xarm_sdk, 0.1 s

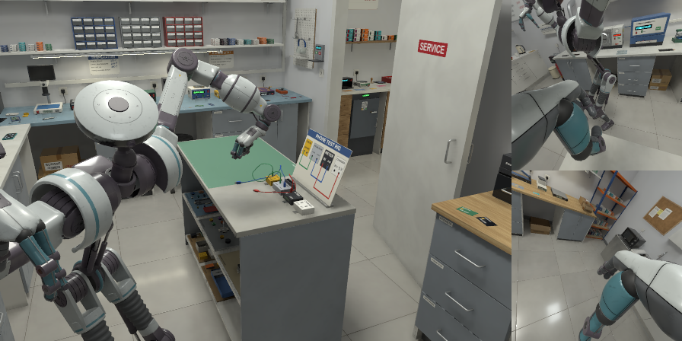R 387 -557 1402, 0 0 -100, 100 0 0, 119, tips 21 -14 152, 30 130 154, 6 130 155. L 207 646 1183, -34 7 -94, 17 98 1, 11, tips 24 -36 133, 26 -81 135, 8 -54 92. Base. Camera 974 -916 1825, -37 85 -38, 92 40 0
right.set_servo_cartesian([386.6, -557.3, 1402.1, 180.0, -0.3, 90.1])
right.set_gripper_position(850)
right.move_thumb(21.3, -13.6, 151.9)
right.move_index(29.9, 129.6, 153.6)
right.move_middle(5.7, 130.3, 154.5)
left.set_servo_cartesian([207.2, 645.8, 1182.8, 179.7, -20.5, 170.1])
left.set_gripper_position(79)
left.move_thumb(24.2, -36.1, 133.2)
left.move_index(25.8, -81.0, 135.1)
left.move_middle(8.2, -54.2, 92.4)
base.move(0.0, 0.0, 0.0)

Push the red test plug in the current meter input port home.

right.set_servo_cartesian([386.7, -557.1, 1402.1, 179.9, -0.2, 90.1])
left.set_servo_cartesian([207.4, 646.0, 1182.3, 179.8, -20.4, 170.1])
left.set_gripper_position(80)
left.move_thumb(24.4, -35.6, 133.2)
left.move_index(25.7, -81.6, 135.5)
left.move_middle(8.1, -54.1, 92.3)
base.move(-18.6, 19.9, 0.0)
